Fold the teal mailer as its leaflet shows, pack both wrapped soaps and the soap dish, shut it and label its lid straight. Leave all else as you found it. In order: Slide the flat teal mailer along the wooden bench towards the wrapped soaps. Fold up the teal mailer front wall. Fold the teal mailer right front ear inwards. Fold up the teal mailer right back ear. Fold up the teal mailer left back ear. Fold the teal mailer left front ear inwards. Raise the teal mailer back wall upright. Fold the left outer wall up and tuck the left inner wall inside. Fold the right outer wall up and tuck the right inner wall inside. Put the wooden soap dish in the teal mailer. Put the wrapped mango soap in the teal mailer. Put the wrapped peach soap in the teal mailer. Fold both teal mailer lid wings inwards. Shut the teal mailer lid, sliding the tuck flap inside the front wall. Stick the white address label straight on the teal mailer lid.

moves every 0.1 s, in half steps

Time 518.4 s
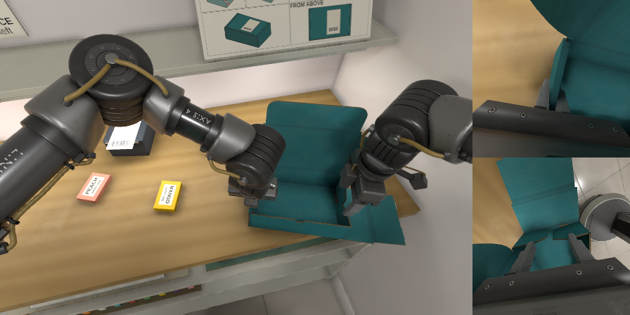C552 R565632320495600503484502401065e591542265 L510645332506594535599499485008e457549324

L492516504496506488500
R503526499 L491516506497506491500
L491516506497504493500
L494516505498502496500
R504526501 L497516505498500499500
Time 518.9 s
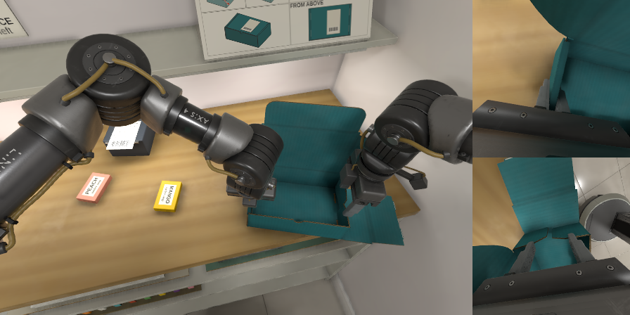C552 R565632320495600503484502401066e591542265 L509645332506594535599500484008e456549324

hold
L497516505498500499500
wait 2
L499516509511500498508
L503518514521500497500
L502522518529500496500
L503528524538500494500
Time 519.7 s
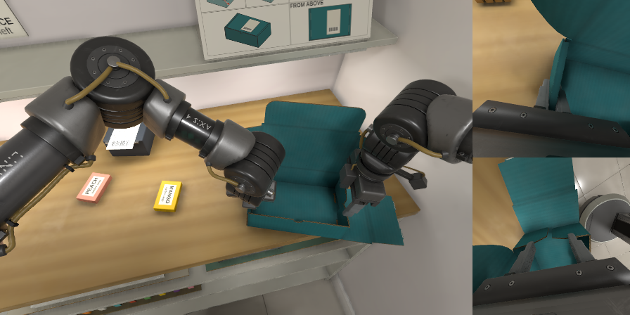C552 R565632320495600503484502401065e591542265 L509645333507590544599500484009e458549323

L504534519527500496508
L502538516518500498510
L502538516516500498506e522522489
L500536514
hold
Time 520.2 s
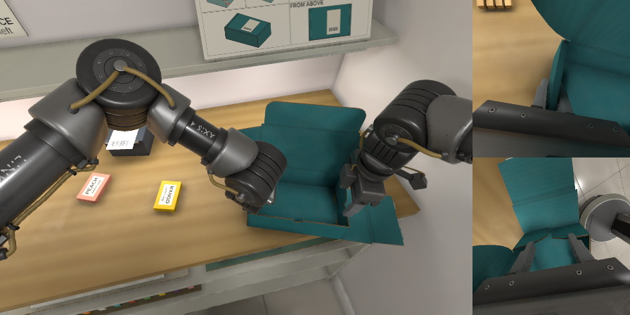C552 R565632320495600503484502401065e590542266 L510646334508588547599500484016e460550322

hold
L500534514
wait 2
R503504502 L500516507508500498491
R503482502497500501505 L500504500503500499500
R503458502 L502500501504502501500
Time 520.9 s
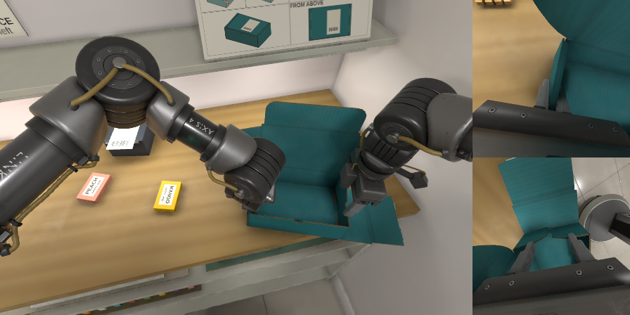C552 R565631320495600501484501401066e590541265 L509646334507589544599500484009e459549323

R496444499 L498498499
R469460496501498498500 L483498496506500499500
R445488496501496498500 L465500495506498499497
R445510499499496497500 L442502497503496499497
R463514501498496499500 L426502496502494501497
